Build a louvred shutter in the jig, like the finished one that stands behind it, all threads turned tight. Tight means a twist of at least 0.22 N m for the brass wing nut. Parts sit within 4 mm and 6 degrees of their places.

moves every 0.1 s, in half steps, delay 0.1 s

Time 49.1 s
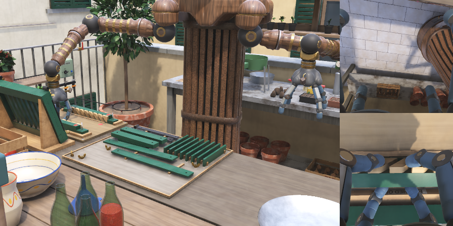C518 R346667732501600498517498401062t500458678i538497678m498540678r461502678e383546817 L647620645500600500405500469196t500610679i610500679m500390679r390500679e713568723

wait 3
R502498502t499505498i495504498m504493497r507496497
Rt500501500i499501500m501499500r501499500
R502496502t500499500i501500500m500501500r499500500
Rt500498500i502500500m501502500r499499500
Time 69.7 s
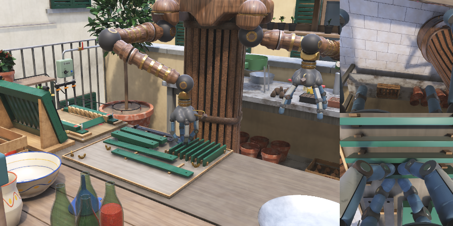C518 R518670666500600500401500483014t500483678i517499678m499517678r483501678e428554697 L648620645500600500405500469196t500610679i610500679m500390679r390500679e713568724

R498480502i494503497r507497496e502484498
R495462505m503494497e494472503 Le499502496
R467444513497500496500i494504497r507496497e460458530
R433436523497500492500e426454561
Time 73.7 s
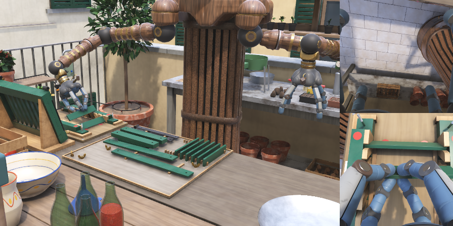C518 R377658750556576466417548470013t500484678i516500678m499516678r484501678e398567850 L647620645500600500405500469196t500610679i610500679m500390679r390500679e713568723

R503504494
R503504494498502500500e497496496
R508508497494504503500e498480502
R512512498495504505500e503480510
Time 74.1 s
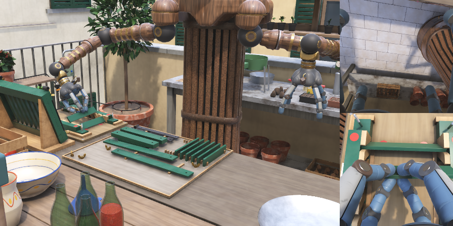C518 R378660749556576466417548471013t500484678i516500678m499516678r484501678e398567849 L647620645500600500405500469196t500610679i610500679m500390679r390500679e713568723

R518516496496504503500e503496506
R519520493e502506502
R519524489e499512496
R519524489
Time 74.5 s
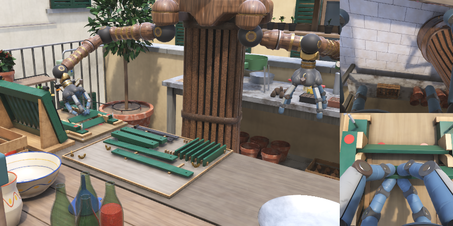C518 R381663747553576462416545471013t500484678i516500678m499516678r484501678e398566850 L647620645500600500405500469196t500610679i610500679m500390679r390500679e713568723

R517520492
R511514494
R508506499
R504502501
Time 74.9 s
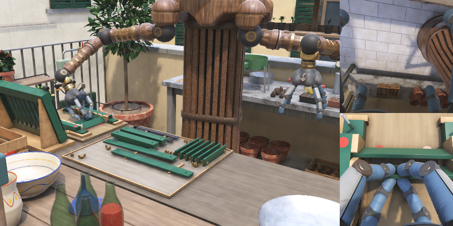C518 R384668745553576462416545471013t500484678i516500678m499516678r484501678e398569849 L647620645500600500405500469196t500610679i610500679m500390679r390500679e713568723

hold
hold
Ri494504497m504494497r506496497
Rt500503499i497503499m503497499r503497499
R498496502t500499500i501500500m500501500r499500500
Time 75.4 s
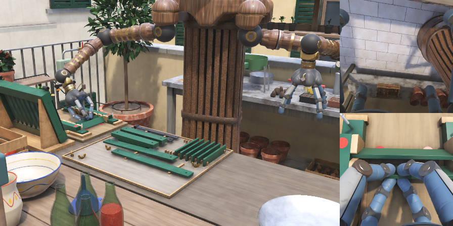C518 R385669745553576462416545471013t500484678i516500678m499516678r484501678e398569850 L647620645500600500405500469196t500610679i610500679m500390679r390500679e713568723

hold
R498496502t500498500i502500500m501502500r498499500
R499496504t500498500i503501500m501502500r498499500
R499494504t500497500i503501500m501503500r497499500
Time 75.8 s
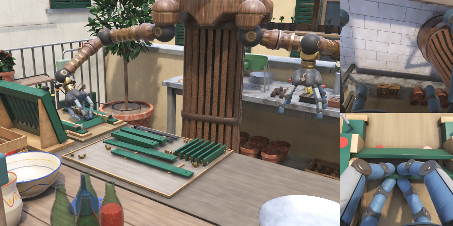C518 R385668745553576462416545471016t500482678i517499678m498518678r483502678e398569849 L647620645500600500405500469196t500610679i610500679m500390679r390500679e713568723

R495488507
R493482507
R495472507t500499500i502500500m501501500r498500500
R502460502500500502500m501502500r498499500e499462506
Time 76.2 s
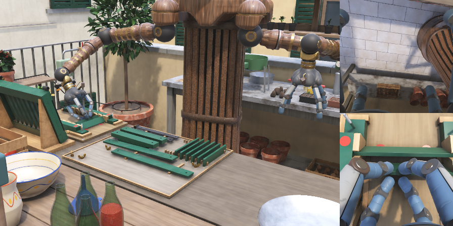C518 R383666746553576462415545471022t500479678i520500678m499521678r480501678e399568850 L647620645500600500405500469196t500610679i610500679m500390679r390500679e713568723

R532450483503500506500t500499501i502500501m501502501e494442501
R569448460505500507500i502500501e494432499
R597464444508500511500e488438486
R612482436510500513500e479442467
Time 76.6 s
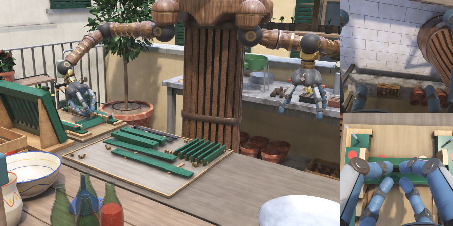C518 R387658743551578463414543472024t500478679i521500678m500522678r478500678e398556851 L647620645501600500405501469196t500610679i610500679m500390679r390500679e713568723

R618488431510500513500r499500501e467436440
R618490431508500513500e463432420
R616490431508500513500e460430399
R618492433508500513500e462432372
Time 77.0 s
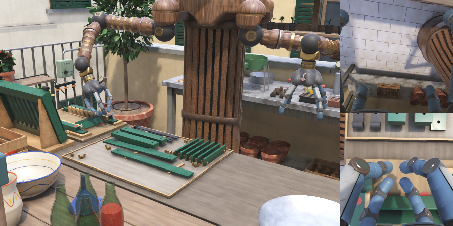C518 R415654727542586470410535476025t500478679i522500679m500523679r477500679e391541838 L648620645501600500405501469196t500610679i610500679m500390679r390500679e713568723

R614492434508500513500e467432351
R610494436508502511500e477450346
R609494439508502511500e478506370
R607496441508500511500e477570394
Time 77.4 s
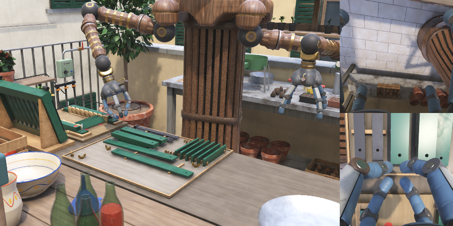C518 R440653712532592477406528478025t500478679i522500679m500523679r477500679e384527806 L648620645501600500405501469196t500610679i610500679m500390679r390500679e713568723

R603498441508500511500e487570375
R599498440508502511500
R601500440508502513500e513546343
R603502439508500513500e519588358
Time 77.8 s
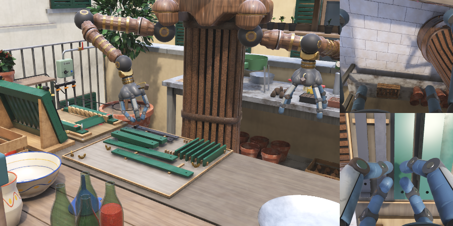C518 R462652698524596483404520480025t500478679i522500679m500523679r477500679e381539778 L648620645501600500405501469196t500610679i610500679m500390679r390500679e713568724

R603502439508500511500e533630370
R603502441508502511500e547640374
R603502441508502511500e571642373
R605504441508500513500e594640374
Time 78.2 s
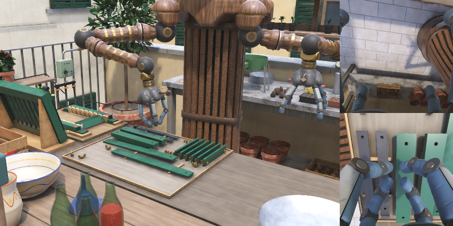C518 R485653684515598489403513482025t500478679i522500679m500523679r477500679e389563747 L648620645500600500405500469196t500610679i610500679m500390679r390500679e713568724

R605506439508500513500e611630382
R603508441508500513500e616588387
R599508444508500511500
R583510454505500509500
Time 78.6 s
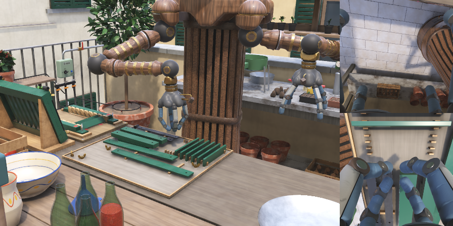C518 R508655671506600497402505483025t500478679i522500679m500523679r477500679e412589721 L648620645500600500405500469196t500610679i610500679m500390679r390500679e713568724

R552518471501500508500
R526516484
R508508497498500500500
hold
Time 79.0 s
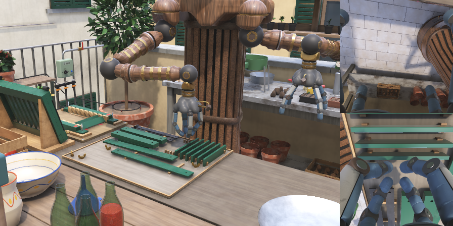C518 R521658663499600500401499483025t500478679i522500679m500523679r477500679e427591707 L648620645500600500405500469196t500610679i610500679m500390679r390500679e713568724

hold
hold
hold
hold
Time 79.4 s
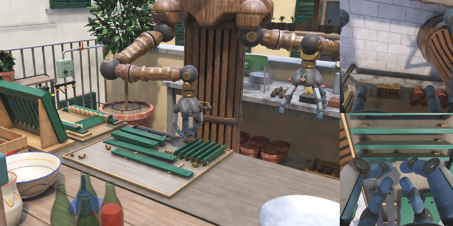C518 R521658663500600500401500483025t500478679i522500679m500523679r477500679e427591707 L648620645500600500405500469196t500610679i610500679m500390679r390500679e713568724

R496498503
hold
hold
hold
